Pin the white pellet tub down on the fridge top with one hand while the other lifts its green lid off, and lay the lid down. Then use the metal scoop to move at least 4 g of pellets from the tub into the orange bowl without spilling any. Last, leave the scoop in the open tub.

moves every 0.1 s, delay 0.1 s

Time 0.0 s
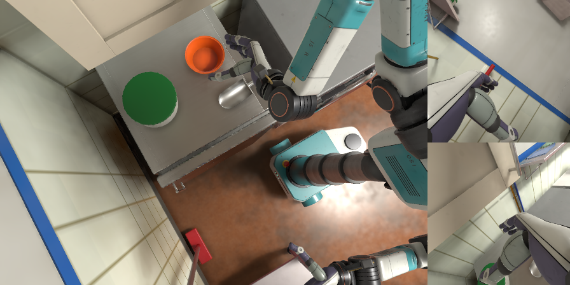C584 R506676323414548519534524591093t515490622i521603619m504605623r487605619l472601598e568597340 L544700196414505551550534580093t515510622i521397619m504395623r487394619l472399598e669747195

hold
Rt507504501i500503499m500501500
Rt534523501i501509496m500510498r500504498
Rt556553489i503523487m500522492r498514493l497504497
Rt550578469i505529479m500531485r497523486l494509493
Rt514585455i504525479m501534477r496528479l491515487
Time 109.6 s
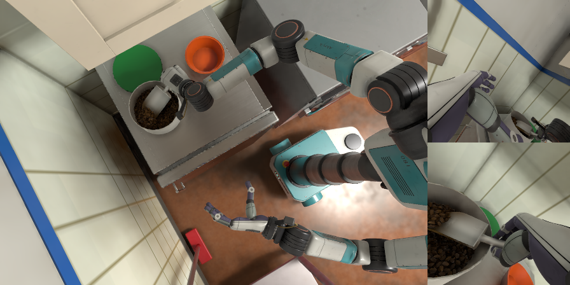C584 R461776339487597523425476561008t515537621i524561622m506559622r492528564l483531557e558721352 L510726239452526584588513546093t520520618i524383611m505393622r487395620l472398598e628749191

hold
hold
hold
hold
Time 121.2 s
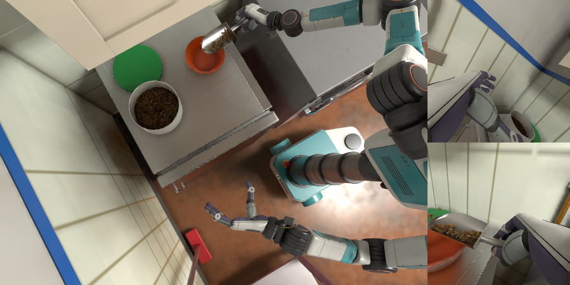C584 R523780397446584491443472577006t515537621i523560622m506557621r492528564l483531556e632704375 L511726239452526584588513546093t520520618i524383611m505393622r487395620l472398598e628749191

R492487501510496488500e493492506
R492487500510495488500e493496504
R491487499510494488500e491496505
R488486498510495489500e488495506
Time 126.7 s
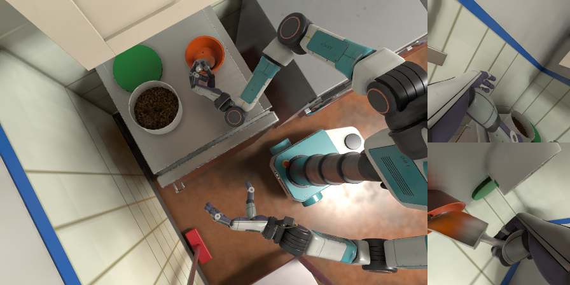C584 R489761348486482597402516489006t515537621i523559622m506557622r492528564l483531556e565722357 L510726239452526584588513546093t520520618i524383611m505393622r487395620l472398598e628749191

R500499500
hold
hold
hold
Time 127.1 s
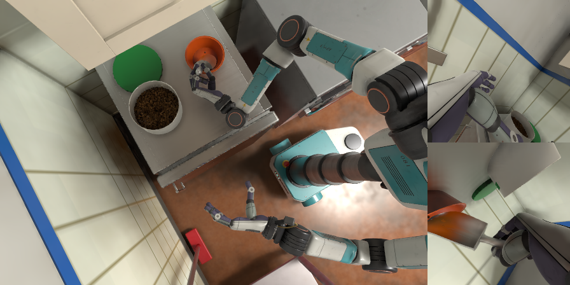C584 R489761348486482597402516489005t514538621i523559622m506557622r492528564l483531556e565722357 L510726239452526584588513546093t520520618i524383611m505393622r487395620l472398598e628749191

hold
hold
hold
R501499500501500500500
hold
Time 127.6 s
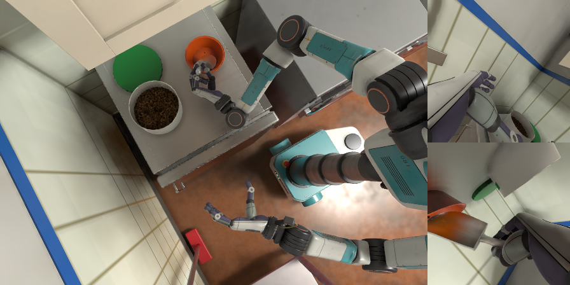C584 R489761348486482597402516489005t514538621i523559622m506557622r492528564l483531556e565722357 L510726239452526584588513546093t520520618i524383611m505393622r487395620l472398598e628749191

hold
hold
hold
R500499500
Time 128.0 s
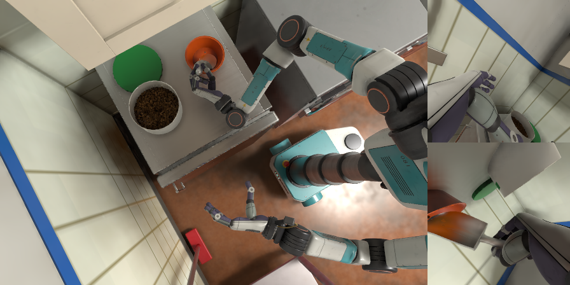C584 R489760348486481597402516489005t514538621i523559622m506557622r492528564l483531556e565722357 L510726239452526584588513546093t520520618i524383611m505393622r487395620l472398598e628749191

hold
hold
hold
hold
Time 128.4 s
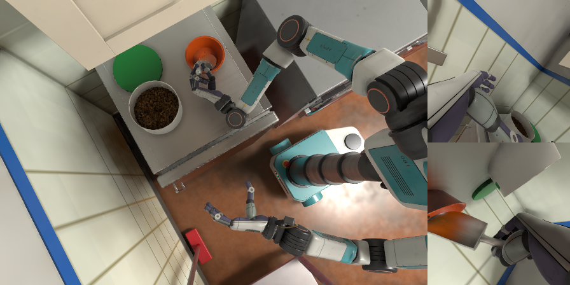C584 R489760348486481597402516489005t514538621i523559622m506557622r492528564l483531556e564722357 L510726239452526584588513546093t520520618i524383611m505393622r487395620l472398598e628749191

hold
hold
hold
Rt504521491m499494497
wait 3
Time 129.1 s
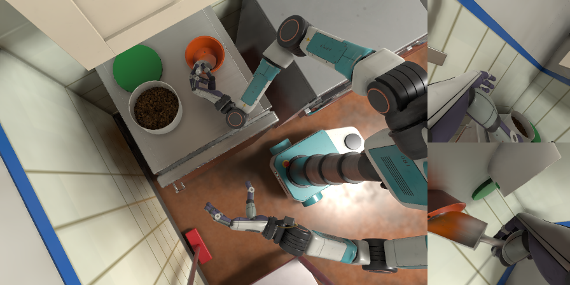C584 R489760348486481597402516489005t515537621i523559622m506557622r492528564l483531556e564722357 L510726239452526584588513546093t520520618i524383611m505393622r487395620l472398598e628749191

hold
hold
hold
hold
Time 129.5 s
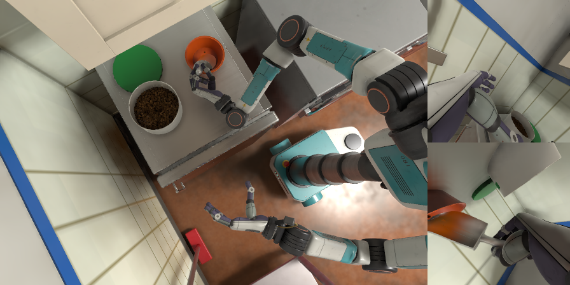C584 R489760348486481597402516489005t515538621i523559622m506557622r492528564l483531556e564722357 L510726239452526584588513546093t520520618i524383611m505393622r487395620l472398598e628749191

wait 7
Rm500495498
hold
hold
hold
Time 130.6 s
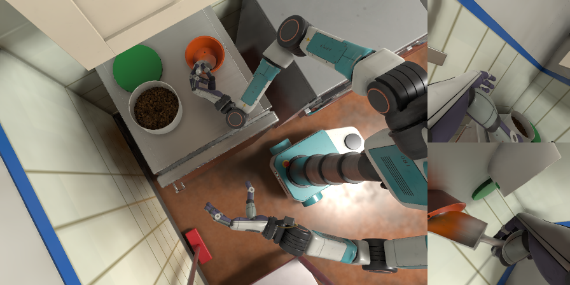C584 R489760348486481597402516489005t515538621i523559622m506557622r492528564l483531556e564722357 L510726239452526584588513546093t520520618i524383611m505393622r487395620l472398598e628749191

hold
hold
hold
hold
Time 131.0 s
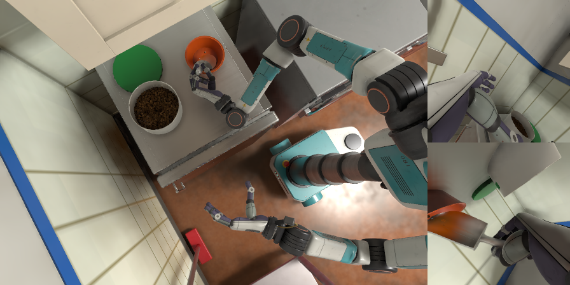C584 R489760348486481597402516489005t515538621i523559622m506557622r492528564l483531556e564722357 L510726239452526584588513546093t520520618i524383611m505393622r487395620l472398598e628749191

hold
hold
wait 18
Rt505520491
hold
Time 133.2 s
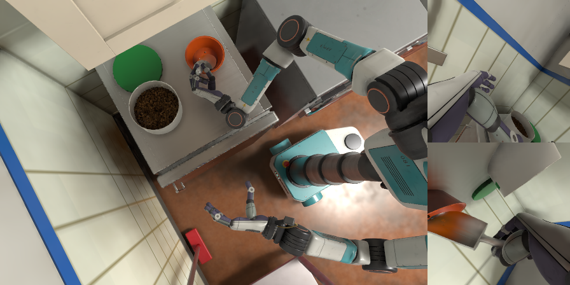C584 R489760348486481597402516489005t515538621i523559622m506557622r492528564l483531556e564722357 L510726239452526584588513546093t520520618i524383611m505393622r487395620l472398598e628749191

hold
hold
R501496508494502502500
R502492516488505504500
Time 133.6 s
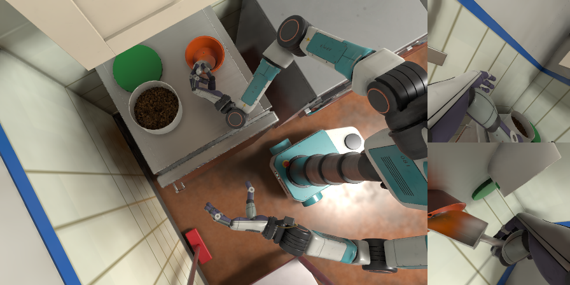C584 R489760348486482597402516489005t515537621i523559622m506556622r492528564l483531556e565721358 L510726239452526584588513546093t520520618i524383611m505393622r487395620l472398598e628749191

R503489520485506504500
R504489521483506504500
R503489521483506505500e501476518
R503489521484507505500
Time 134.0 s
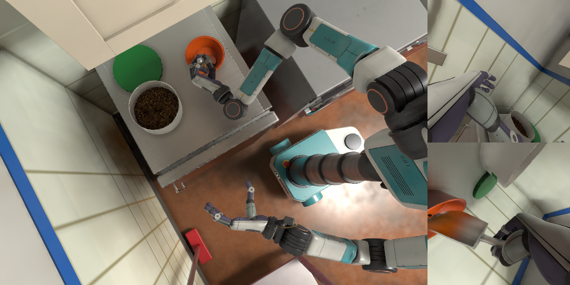C584 R491757357495505600400508495005t516537621i523559622m506556622r492528564l483531556e566712365 L510726239452526584588513546093t520520618i524383611m505393622r487395620l472398598e628749191

R503488522484507505500
R504488522484507505500
R504489522484506505500
R504490521483506505500
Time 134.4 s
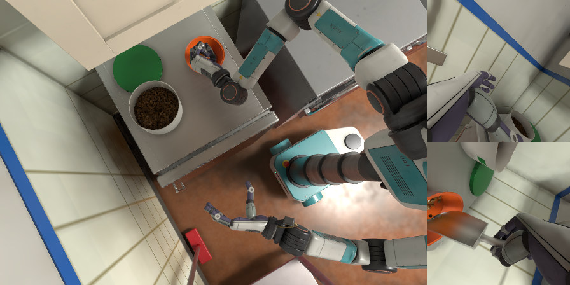C584 R492753366504530595400500504005t516537621i523559622m506556622r492528564l483531556e567699373 L510726239452526584588513546093t520520618i524383611m505393622r487395620l472398598e628749191

R505492519483506505500e511473514
R506494518484506505500e526497512
R509497521485506506500
R510498522485506507500
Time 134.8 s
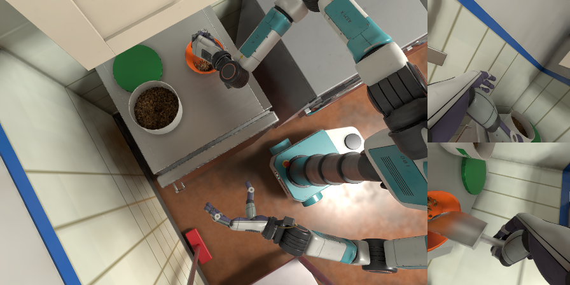C584 R494752374508553584401495513005t516537621i523559622m506556622r492528564l483531556e577694379 L510726239452526584588513546093t520520618i524383611m505393622r487395620l472398598e628749191

R511500520485506508500e542523504
R512503519485505509500t503520491m500496498e543529499
R514506518486505509500e542526497
R515508518486505509500
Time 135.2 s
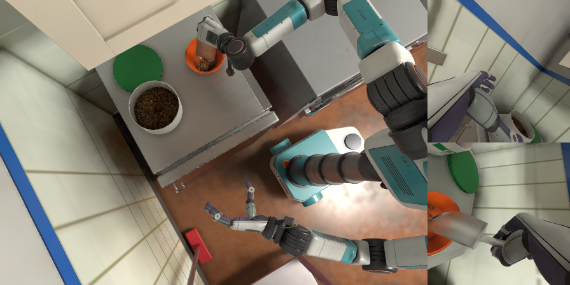C584 R499754382507572569404487523005t515537621i523559622m506556622r492528564l483531556e595705379 L510726239452526584588512546093t520520618i524383611m505393622r487395620l472398598e628749191

R514508518485505510500e537520492
R515509518485505510500e537524487
R515510517485505510500e533521487
R515510517486505510500
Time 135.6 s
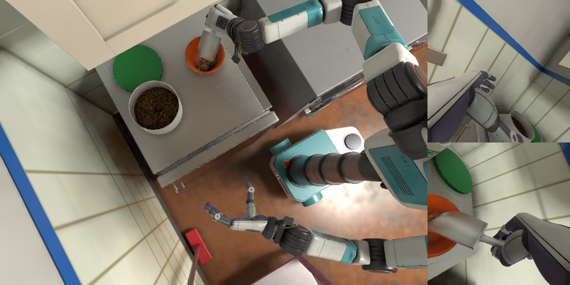C584 R505758389500587550408480534005t515537621i523559622m506556622r492528564l483531556e610714375 L510726239452526584588513546093t520520618i524383611m505393622r487395620l472398598e628749191

R515510516486504510500
R515510515485504510500
R515511513485505510500
R514511511486505511500
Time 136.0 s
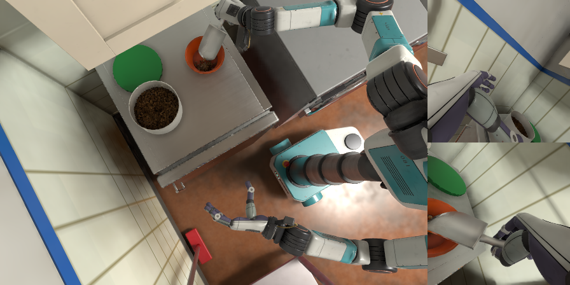C584 R511763396490595530414476545005t515537621i523559622m506556622r492528564l483531556e621718370 L510726239452526584588513546093t520520618i524383611m505393622r487395620l472398598e628749191

R513512509486504511500
R513513508486504512500
R513514507487504512500
R512513505487504512500
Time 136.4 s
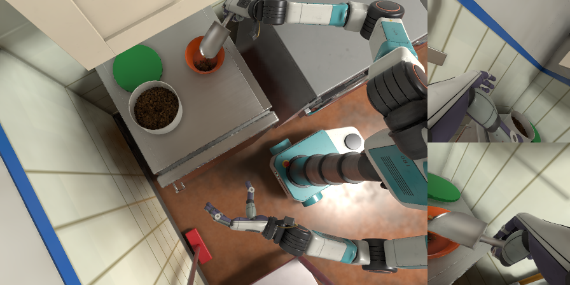C584 R516769399475596511422473556005t515537621i523559622m506556622r492528564l483531556e630721365 L510726239452526584588513546093t520520618i524383611m505393622r487395620l472398598e628749191

R511512504486504512500
R510511503486504512500
R509509502487503513500
R507507501487503513500
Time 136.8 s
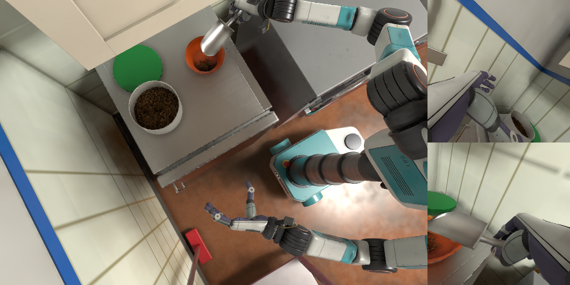C584 R520774400458590493430472566005t515537621i523559622m506556622r492528564l483531556e635722362 L510726239452526584588513546093t520520618i524383611m505393622r487395620l472398598e628749191

R505503500487502513500
R503500500487502513500
R502500500488501512500
R502500499490501511500
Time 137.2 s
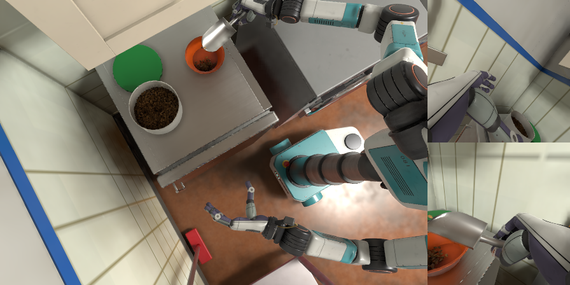C584 R521775400441578478438473574005t515537621i523559622m506556622r492528564l483531556e636715367 L510726239452526584588513546093t520520618i524383611m505393622r487395620l472398598e628749191

R501499499494501507500
hold
hold
hold
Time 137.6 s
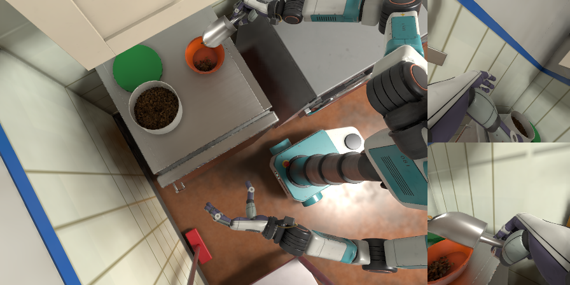C584 R521775399435571474441474576005t515537621i523559622m506556622r492528564l483531556e636712369 L510726239452526584588513546093t520520618i524383611m505393622r487395620l472398598e628749191

hold
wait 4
R494496494
R486492487
R479489480e496528482
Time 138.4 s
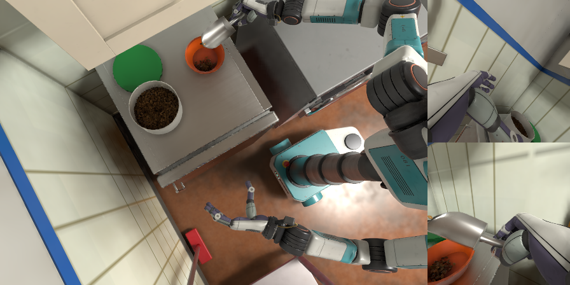C584 R518773397435571474441474576005t515537621i523559622m506556622r492528564l483531556e636717366 L511726239452526584588513546093t520520618i524383611m505393622r487395620l472398598e628749191

R475489475e492532478
R474491473e487534475
R474493472
R475496471
